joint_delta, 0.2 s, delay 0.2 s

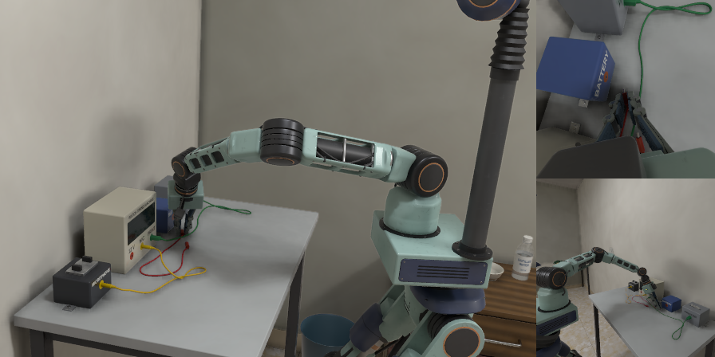R joints -21 75 -62 81 49 41 40, 620 -272 23, 9 -49 -87, -98 -19 0, 10. Torso joints 344. Base. Camera 451 1368 727, -4 -95 -31, -100 3 6

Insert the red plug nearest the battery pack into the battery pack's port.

R502481509515500491471490 B500500500
